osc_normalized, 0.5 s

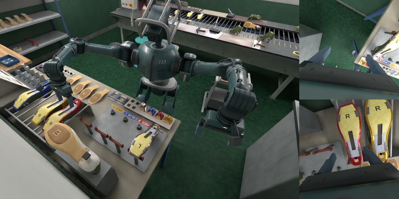R 532 -360 1018, 15 -1 -99, -18 -98 -1, 84. L 535 393 1127, 0 0 -100, 0 -100 0, 110. Base. Camera 881 250 1620, -65 -22 -72, -35 94 3

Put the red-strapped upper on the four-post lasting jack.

[0.024, -0.070, -0.138, -0.005, 0.018, 0.001, -0.53, 0.000, 0.000, 0.000, 0.000, 0.000, 0.000, -1.00, 0.000, 0.000, 0.000]
